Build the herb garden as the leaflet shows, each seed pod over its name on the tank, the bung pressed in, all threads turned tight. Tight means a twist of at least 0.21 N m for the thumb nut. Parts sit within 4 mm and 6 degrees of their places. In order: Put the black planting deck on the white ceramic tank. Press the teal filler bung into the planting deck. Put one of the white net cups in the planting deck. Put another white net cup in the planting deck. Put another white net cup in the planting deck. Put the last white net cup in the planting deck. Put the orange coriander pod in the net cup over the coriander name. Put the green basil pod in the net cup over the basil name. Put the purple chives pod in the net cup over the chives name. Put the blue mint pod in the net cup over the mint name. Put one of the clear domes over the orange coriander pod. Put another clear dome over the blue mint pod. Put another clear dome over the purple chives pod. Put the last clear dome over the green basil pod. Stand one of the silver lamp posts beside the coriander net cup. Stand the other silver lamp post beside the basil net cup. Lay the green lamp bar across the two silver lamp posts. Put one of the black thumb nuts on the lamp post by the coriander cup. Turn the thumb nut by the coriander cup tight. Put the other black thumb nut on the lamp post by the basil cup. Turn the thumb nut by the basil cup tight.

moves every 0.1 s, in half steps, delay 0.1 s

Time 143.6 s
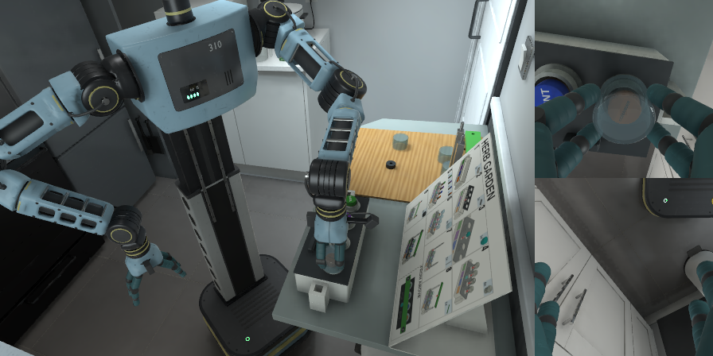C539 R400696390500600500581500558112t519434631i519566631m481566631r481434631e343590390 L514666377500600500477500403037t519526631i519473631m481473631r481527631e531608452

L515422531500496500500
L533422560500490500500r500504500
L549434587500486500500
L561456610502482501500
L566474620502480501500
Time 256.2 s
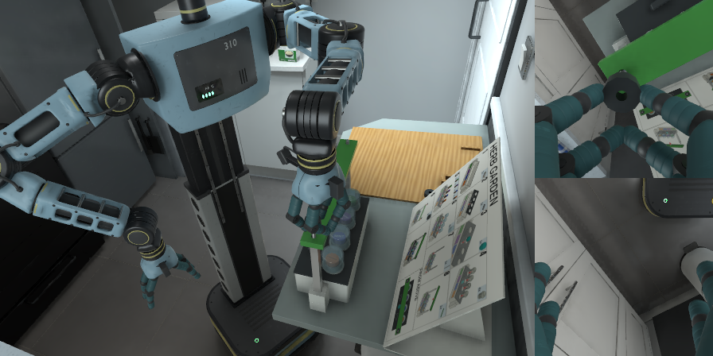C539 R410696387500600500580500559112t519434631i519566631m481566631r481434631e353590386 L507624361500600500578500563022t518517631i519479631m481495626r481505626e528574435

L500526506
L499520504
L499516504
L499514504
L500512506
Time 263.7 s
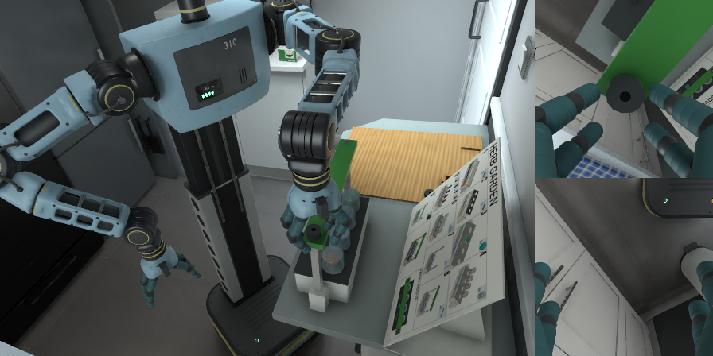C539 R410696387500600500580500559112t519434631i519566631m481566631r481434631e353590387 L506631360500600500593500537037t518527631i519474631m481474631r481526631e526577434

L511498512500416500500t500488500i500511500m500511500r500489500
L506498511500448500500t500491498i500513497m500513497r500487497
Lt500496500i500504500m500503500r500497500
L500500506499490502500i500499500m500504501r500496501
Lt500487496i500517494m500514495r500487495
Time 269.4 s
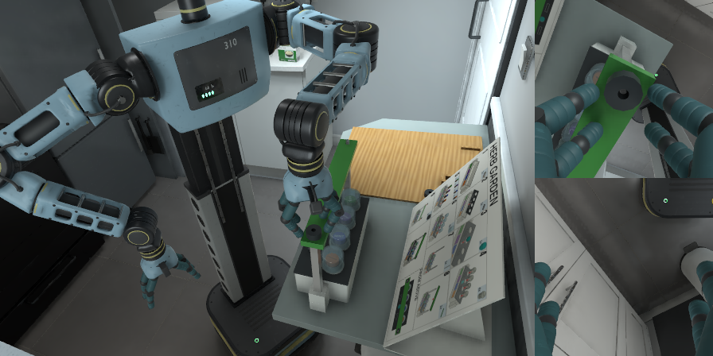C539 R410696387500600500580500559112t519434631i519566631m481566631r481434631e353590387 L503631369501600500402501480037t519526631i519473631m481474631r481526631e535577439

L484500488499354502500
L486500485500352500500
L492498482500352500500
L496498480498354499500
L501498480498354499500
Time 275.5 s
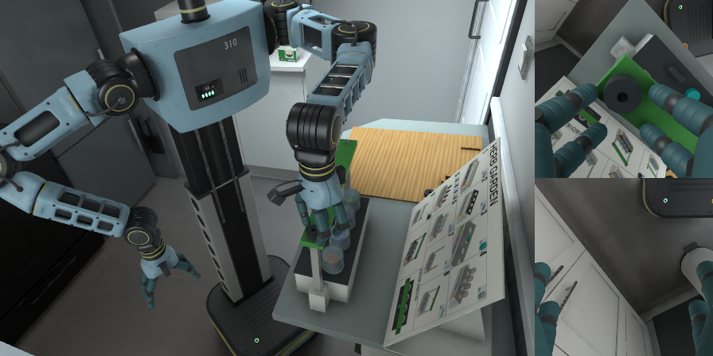C539 R410696387500600500580500559112t519434631i519566631m481566631r481434631e353590387 L508631366500600500463500593039t519527631i519472631m481478630r481522630e535576438

L480498517500352500500r500502500
L480498511500352500500e496506499
L476498506500352500500e488508492
L476500500500354500500
L477498496500354500500
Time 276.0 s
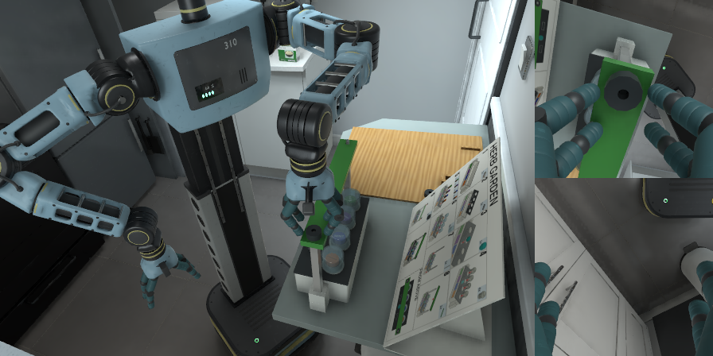C539 R410696387500600500580500559112t519434631i519566631m481566631r481434631e353590387 L504631369500600500400500500037t519526631i519473631m481474631r481526631e536577439

L481500492500352500500
L484498488498352499500
L486500485498352499500
L492498482498352499500
L497498482500352500500
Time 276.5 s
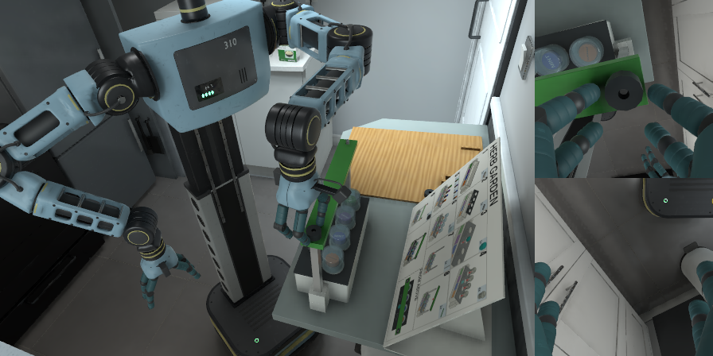C539 R410696387500600500580500559112t519434631i519566631m481566631r481434631e353590387 L500631367500600500453500412037t519526631i519473631m481474631r481526631e532577437

L503498481500354500500
L507498482498354499500
L512498484498354499500
L515498486498352499500
L519498490498352499500
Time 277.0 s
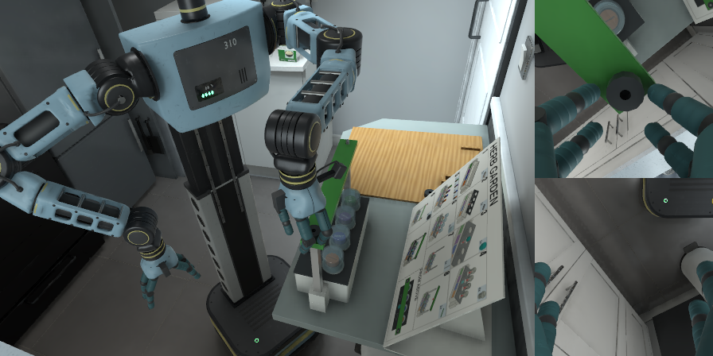C539 R410696387500600500580500559112t519434631i519566631m481566631r481434631e353590387 L500631362500600500546500411037t519526631i519473631m481474631r481526631e526577434

L521500494498352499500
L523500498498356499500
L521498503499376502500
L517498504499400502500t500494500i500507500m500506500r500494500
L510498506499434502500t500496499i500506499m500505499r500495499
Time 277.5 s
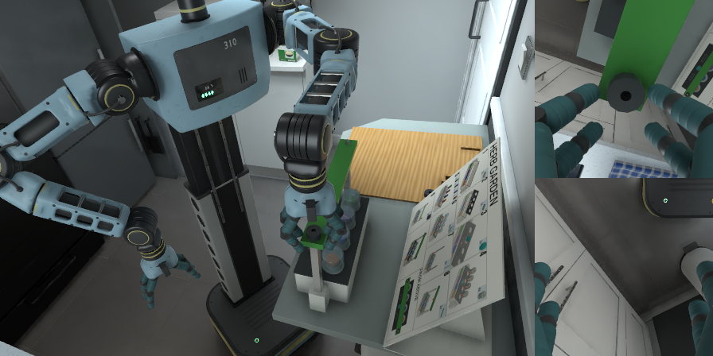C539 R410696387500600500580500559112t519434631i519566631m481566631r481434631e353590387 L504631360500600500600500507037t519526631i519473631m481474631r481526631e525577434

L506498505500464500500t500485495i500523492m500523492r500477492
Lt500495500i500505500m500505500r500495500
L500498506500496500500t500502501i500499501m500502502r500498502
Lt500496499i500508498m500501501r500499501
L499500504500504500500t500482492i500530486m500523488r500477488
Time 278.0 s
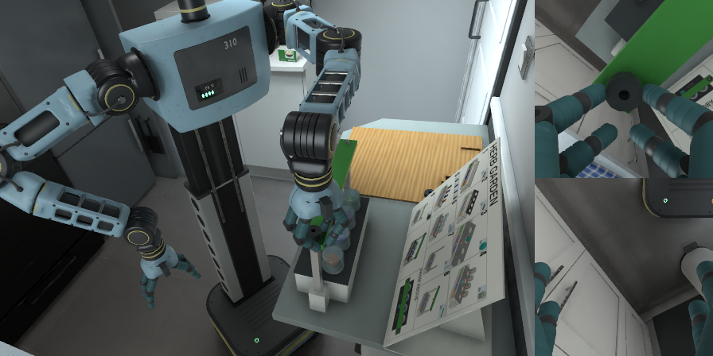C539 R410696387500600500580500559112t519434631i519566631m481566631r481434631e353590387 L506631360500600500593500536025t519521631i519479631m481487629r481513629e526577434

L496500502500530500500t500469483i500544470m500540471r500460471
L490500502500564500500t500466480i500547463m500538468r500462468
L485498503500600500500t500466480i500548462m500534471r500467471
L479498506500626500500t500467481m500533472r500467472
L478498510500640500500
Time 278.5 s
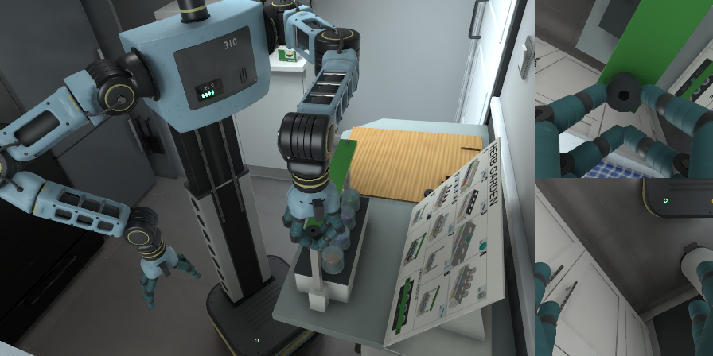C539 R410696387500600500580500559112t519434631i519566631m481566631r481434631e353590387 L505631360500600500599500516022t519519629i519481631m481495626r481505626e525577434

L480498514500646500500
L482498518500648500500
L486498522500648500500
L489498525500648500500
L493498526500646500500
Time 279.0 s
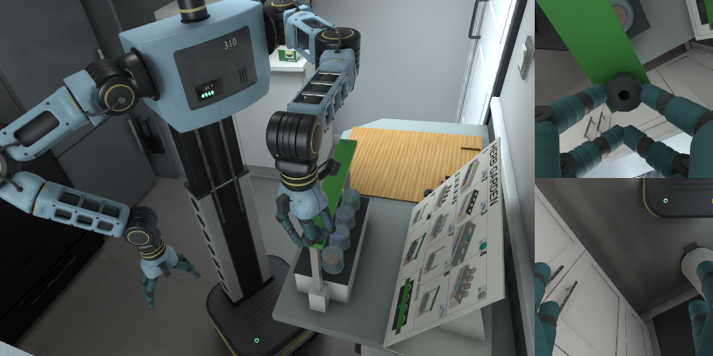C539 R410696387500600500580500559112t519434631i519566631m481566631r481434631e353590387 L500631362500600500556500417022t519519629i519481631m481495626r481505626e526577434

L499498528500646500500
L503498527500646500500
L509498526500648500500
L512498523500648500500
L517498520502648501500
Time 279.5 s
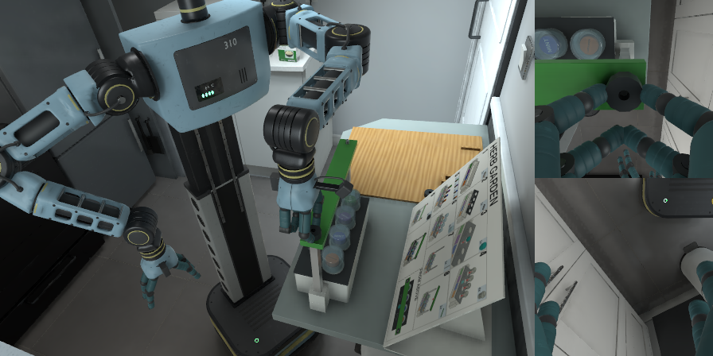C539 R410696387500600500580500559112t519434631i519566631m481566631r481434631e353590387 L500631366501600500463500407022t519519629i519481631m481495626r481505626e532576437

L521498515502648501500
L522498511502648501500
L523498507500648500500
L523498501499648502500
L523498498499648502500
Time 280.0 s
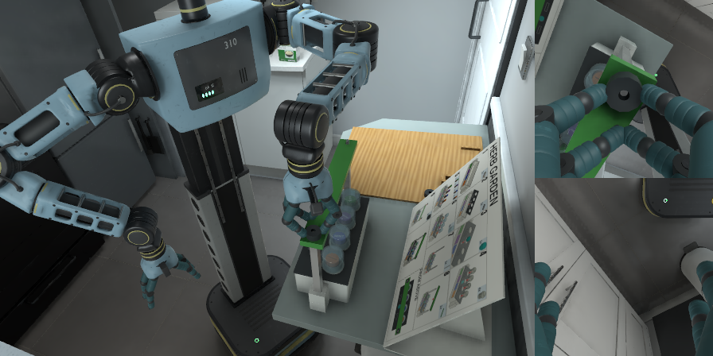C539 R410696387500600500580500559112t519434631i519566631m481566631r481434631e353590387 L504631369500600500400500500022t519519629i519481631m481495626r481505626e536576439

L519498493500648500500
L518498489500646500500
L513498485500646500500
L509498484502644501500
L505498485500626500500
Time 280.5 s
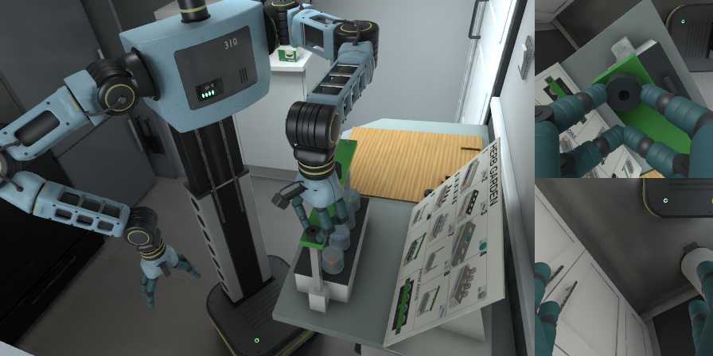C539 R410696387500600500580500559112t519434631i519566631m481566631r481434631e353590387 L508631367500600500444500583022t519519629i519481631m481495626r481505626e535576439

L502498489500602500500
L500498494500564500500
hold
hold
hold
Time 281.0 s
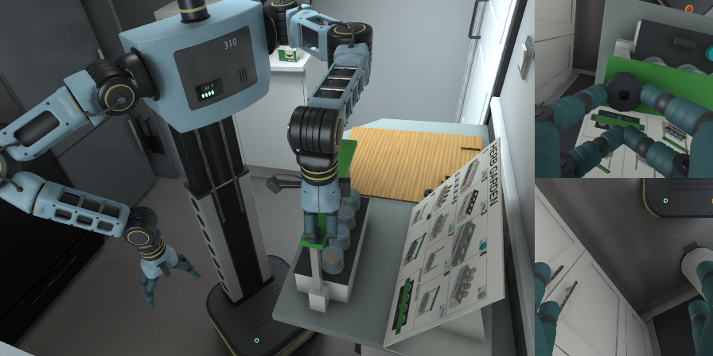C539 R410696387500600500580500559112t519434631i519566631m481566631r481434631e353590387 L508632364500600500518500598022t519519629i519481631m481495626r481505626e532576437

hold
L502498504500504500500t499474488i501540474m500527480r500473480
L500498503500506500500t500491497i500516494m500510495r500490495
Lt500501500i500499500m500499500r500501500
L500498506500498500500t500503500i500497500m500497500r500503500
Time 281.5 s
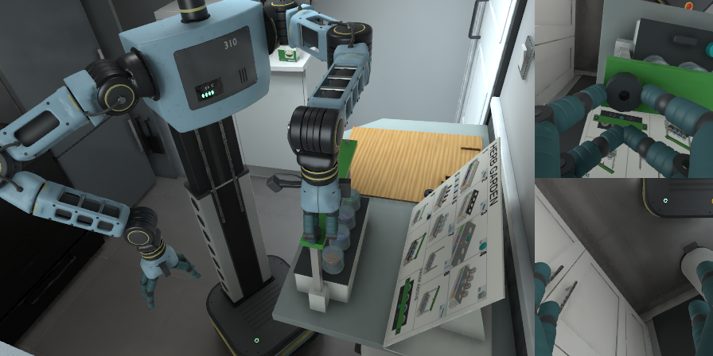C539 R410696387500600500580500559112t519434631i519566631m481566631r481434631e353590387 L508631363500600500521500598023t519520630i519480631m481495626r481505626e532576437

L499500510500470500500t500504500i500495500m500496500r500504500
L501500514500438500500t500507501i500494500m500486503r500514503
L499500520500400500500m500485504r500515504
L498498524500376500500t500502501i500497500m500486503r500514503
L493498526500360500500i500499500m500491502r500509502
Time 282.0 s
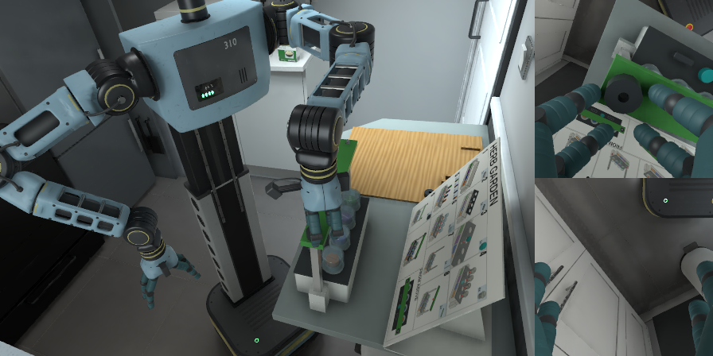C539 R410696387500600500580500559112t519434631i519566631m481566631r481434631e353590387 L508632365500600500483500598038t519527631i519474631m481481629r481519629e534576438

L488498524500356500500m500494501r500506501
L483498520500354500500e505510504
L481498516500354500500
L478498510500352500500
L478500507500352500500
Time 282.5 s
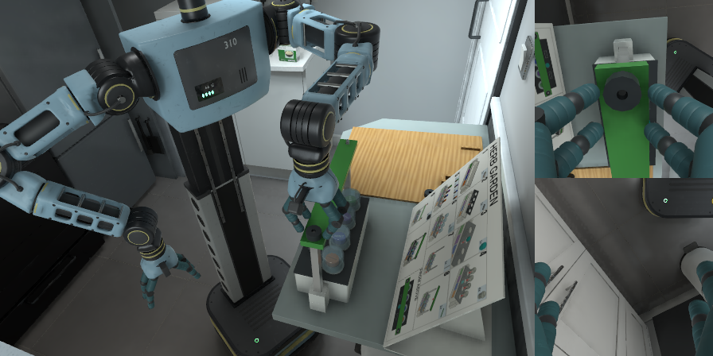C539 R410696387500600500580500559112t519434631i519566631m481566631r481434631e353590387 L506631369500600500410500543037t519526631i519473631m481474631r481526631e536577439

L477500502498352499500
L479500497498354499500
L481498492498354499500
L484498488499354502500
L486498485499352502500
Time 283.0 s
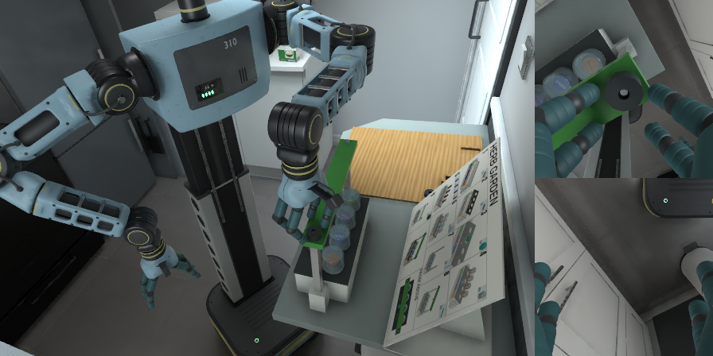C539 R410696387500600500580500559112t519434631i519566631m481566631r481434631e353590387 L501631368500600500426501432037t519526631i519473631m481474631r481526631e534577438

L492500482500352500500
L496498480498352499500
L501498480498354499500
L506498481498354499500
L510498485500354500500
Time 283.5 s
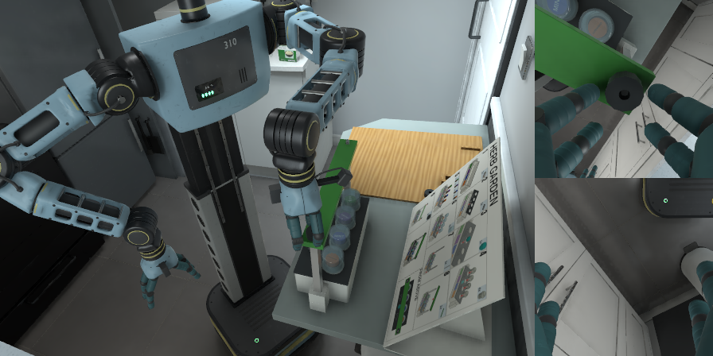C539 R410696387500600500580500559112t519434631i519566631m481566631r481434631e353590387 L499631363500600500525500403037t519526631i519473631m481474631r481526631e528577435

L516498487500354500500
L519498490498354499500
L521498494498354499500
L523498498498356499500
L520498501499374502500
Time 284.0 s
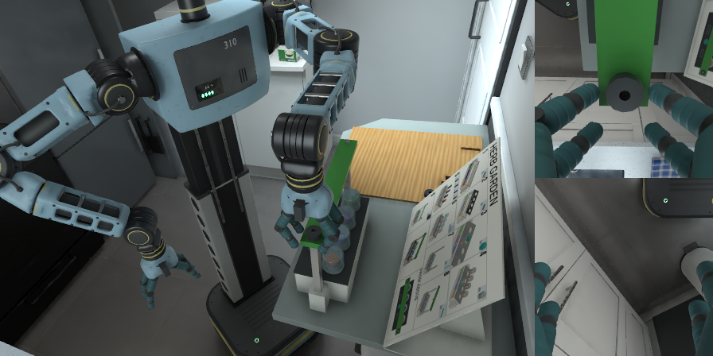C539 R410696387500600500580500559112t519434631i519566631m481566631r481434631e353590387 L503631360500600500597500476037t519526631i519473631m481474631r481526631e525577434

L517500504500400500500t500494500i500506500m500505500r500495500
L510500506500436500500t500495500i500504500m500503500r500497500
L506500505500464500500t500490497i500515496m500515496r500485496
Lt500496500i500504500m500504500r500496500
Lt500501501i500499501m500503501r500497501
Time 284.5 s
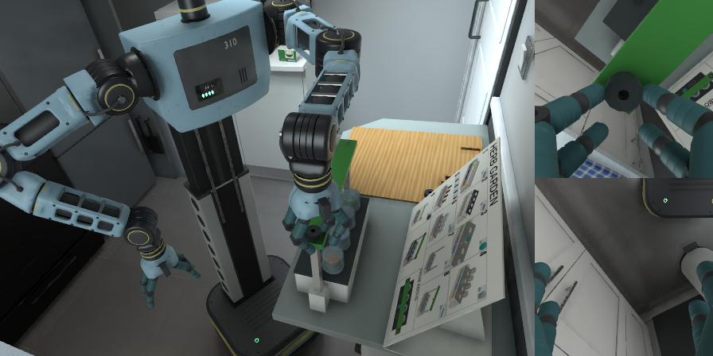C539 R410696387500600500580500559112t519434631i519566631m481566631r481434631e353590387 L505632360500600500594500534025t519520630i519479630m481482629r481518629e526577434

Li500498501m500501502r500499502
L499498504500504500500t500501500m500503501r500497501
L496498505500528500500t500486495i500521493m500518493r500482493
L492498503500558500500t500472486i500540478m500535478r500465478
L486498504500592500500t500464478i500549463m500543464r500457464
L480498504500618500500t500466479m500533471r500467471
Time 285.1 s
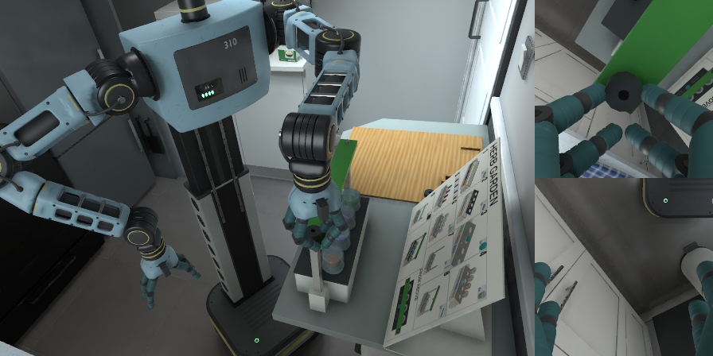C539 R410696387500600500580500559112t519434631i519566631m481566631r481434631e353590387 L505632360500600500598500522023t519519630i519480631m481495627r481506627e526577434

L479498509500632500500t499466480i500549462
L478498513500638500500m500533472r500467472
L482498518500638500500
L485498521500638500500
L489498522500638500500
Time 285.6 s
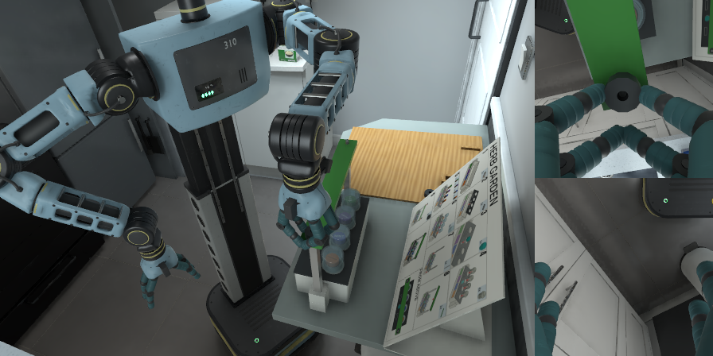C539 R410696387500600500580500559112t519434631i519566631m481566631r481434631e353590387 L501632361500600500576500435022t518518629i519480631m481495626r481505626e525577434

L493498523500638500500
L496498526500638500500
L502498525500638500500
L506498526500640500500
L510498525500640500500
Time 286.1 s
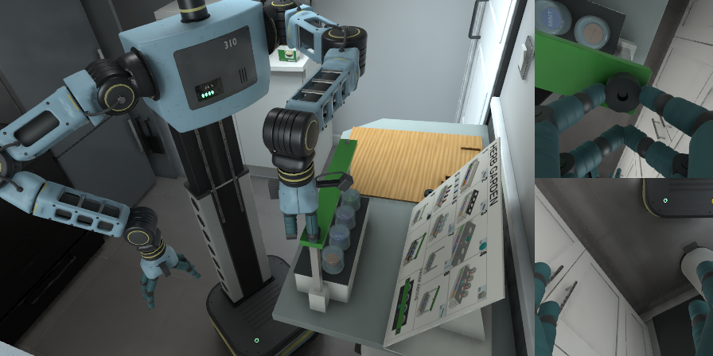C539 R410696387500600500580500559112t519434631i519566631m481566631r481434631e353590387 L499632365501600500485500401022t518518629i519480631m481495626r481505626e530577436

L513498522499638502500
L516498519502632501500
L517498514502618501500
L515498510500602500500t501467481
L512498508499574502500
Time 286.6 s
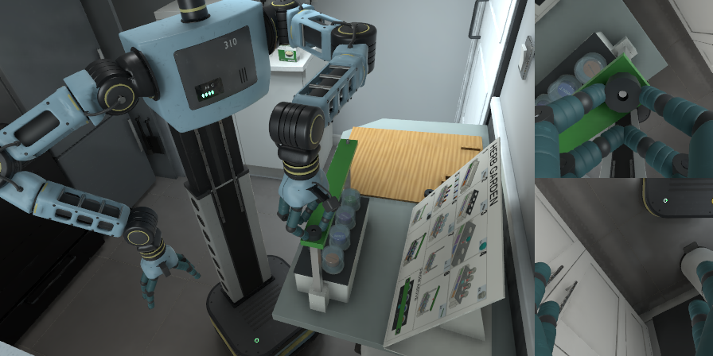C539 R410696387500600500580500559112t519434631i519566631m481566631r481434631e353590387 L502632369500600500409501458022t518518630i519480631m481495626r481505626e535577438

L508498507499550502500
L505498507500528500500
hold
hold
hold
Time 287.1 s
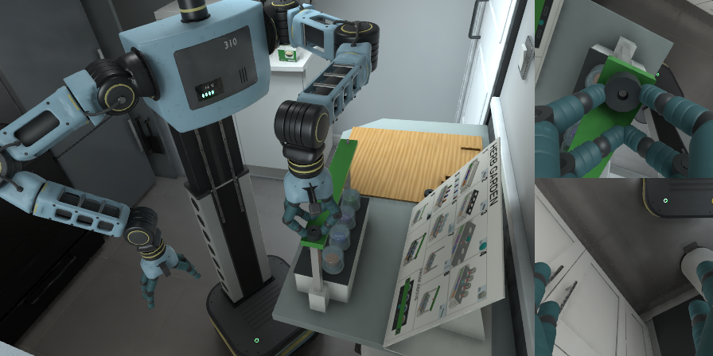C539 R410696387500600500580500559112t519434631i519566631m481566631r481434631e353590387 L504632369500600500400500493022t519518630i519480631m481495626r481505626e536576439

hold
L505498504499520502500
L507498504499544502500
L511498502502574501500
L514498502502588501500
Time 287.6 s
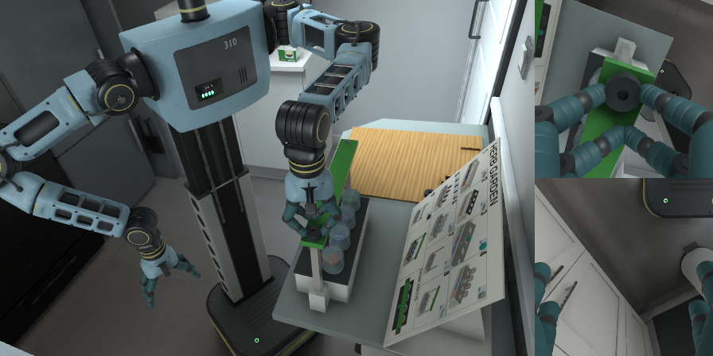C539 R410696387500600500580500559112t519434631i519566631m481566631r481434631e353590387 L504632369500600500400501509022t519518630i519480631m481495626r481505626e536576439

L513498500500580500500
L510498501499560502500i499549461
L506498502500536500500
hold
hold
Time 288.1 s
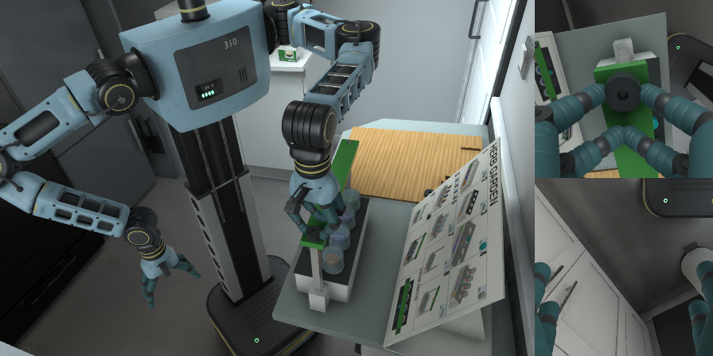C539 R410696387500600500580500559112t519434631i519566631m481566631r481434631e353590387 L506632369500600500415500553022t519518630i519480631m481495626r481505626e537576439

hold
hold
L504498501499528502500
L507498498499554502500
L508498497499568502500
L508498497502564501500
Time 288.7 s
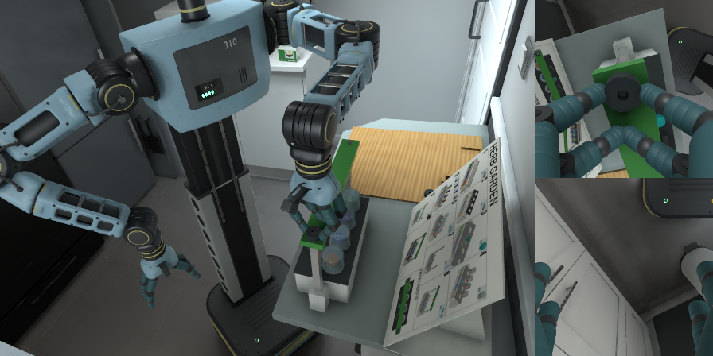C539 R410696387500600500580500559112t519434631i519566631m481566631r481434631e353590387 L507632368501600500423501564022t519518630i519480631m481495626r481505626e536576439

L504498498502542501500
L502498501500522500500
hold
hold
hold
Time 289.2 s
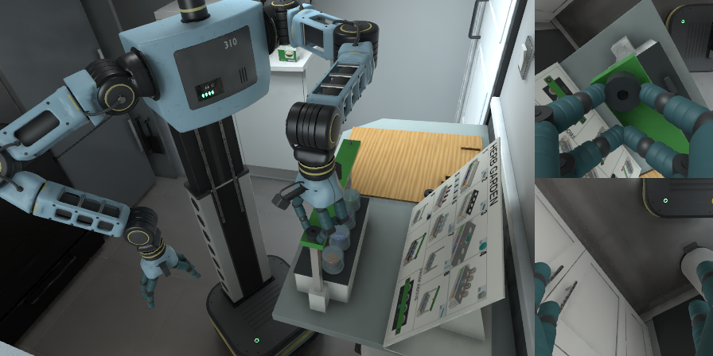C539 R410696387500600500580500559112t519434631i519566631m481566631r481434631e353590387 L508632367500600500444500583022t520518630i519480631m481495626r481505626e536576439

hold
Lt498467482i500549460
hold
hold
L499498504
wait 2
L502498501502518501500
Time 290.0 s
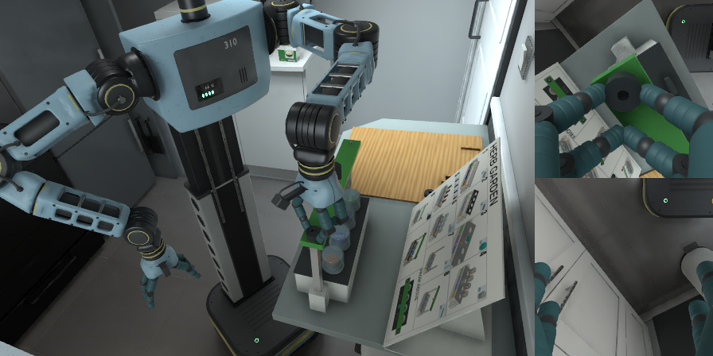C539 R410696387500600500580500559112t519434631i519566631m481566631r481434631e353590387 L508632367500600500443501582022t519518630i519480631m481495626r481505626e536576439

L503498500502532501500
L501498498500540500500
L501498498500536500500
L502498501500526500500
L500498503
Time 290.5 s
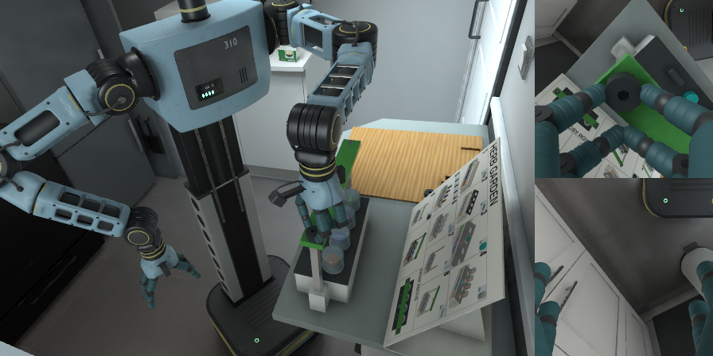C539 R410696387500600500580500559112t519434631i519566631m481566631r481434631e353590387 L508632366500600500460500592022t519518630i519480631m481495626r481505626e535576438

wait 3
L499496504t500482493i500530485m500519488r500481488
Lt500501500i500501500m500499500r500499500
Lt500502500i500498500m500498500r500502500
L499494504t499504500i500496500m500496500r500504500
L500484506t499507500i500494500m500488502r500513502
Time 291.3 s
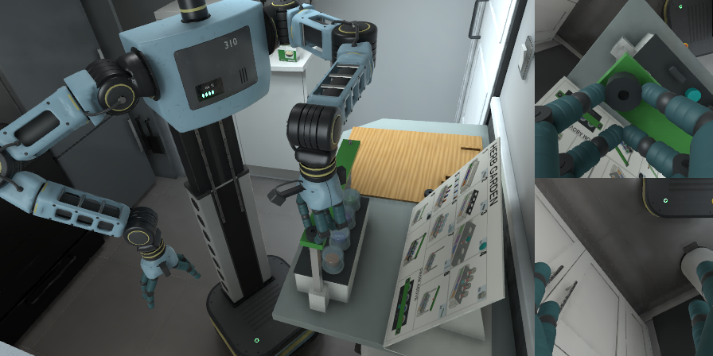C539 R410696387500600500580500559112t519434631i519566631m481566631r481434631e353590387 L508632366500600500464500593026t520521630i519478631m481493627r481506627e535576438

L506468508500498500500t499508500i500493499m500485503r500515503
L519448521500488500500t500503501i500497500m500486504r500514504
L534434537500478500500m500490503r500510503
L551442554500466500500i500501500r500506501
L562462566500458500500
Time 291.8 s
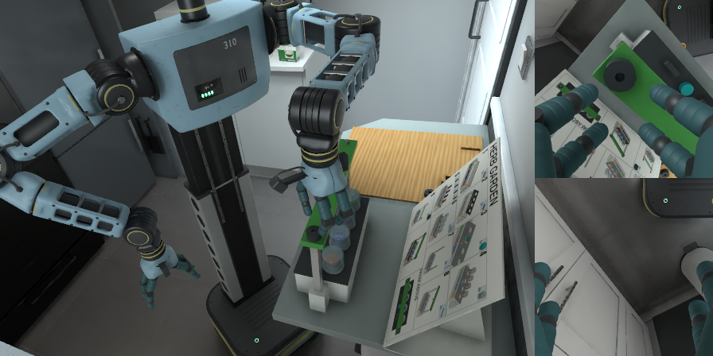C539 R410696387500600500580500559112t519434631i519566631m481566631r481434631e353590387 L509626368500600500461500592039t519528631i519472631m481479630r481521630e538573440

L568484571500454500500i500501500m500498500r500502500
L569500573500452500500
L569512573502452501500i500501500
L568520574502452501500
L568526574502452501500
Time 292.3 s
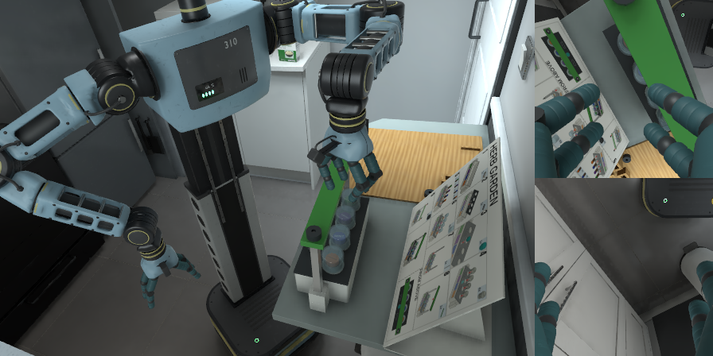C539 R410696387500600500580500559112t519434631i519566631m481566631r481434631e353590387 L524620382500600499433501574037t519527631i519473631m481474631r481525631e553571453

L568532574500452500500
L568536574500452500500
L569538573500454500500
L569540573502454501500
L568542574503454500500
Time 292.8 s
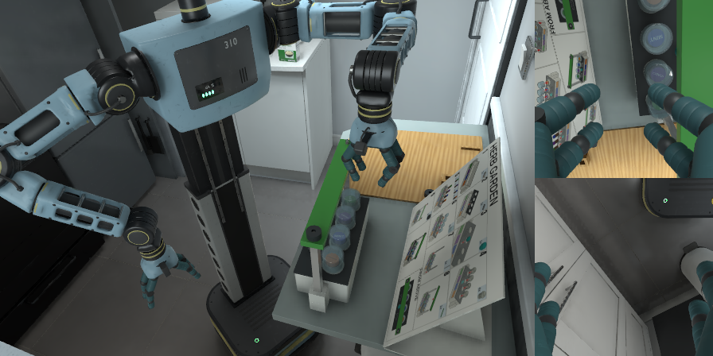C539 R410696387500600500580500559112t519434631i519566631m481566631r481434631e353590387 L539627397500600499411501546037t519527631i519474631m481474631r481525631e564575470

L566544573503452500500
L566546573501452498500
L568548571500452500500
L568550571500454500500
L568552571500454500500
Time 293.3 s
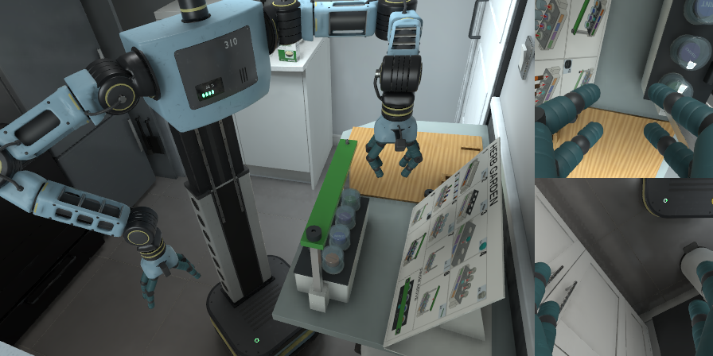C539 R410696387500600500580500559112t519434631i519566631m481566631r481434631e353590387 L553637412500600500401500513037t519527631i519474631m481474631r481526631e569579487

L568554571500454500500
L568556571501452498500
L566556573501452498500
L566558573501452498500
L568560571500454500500
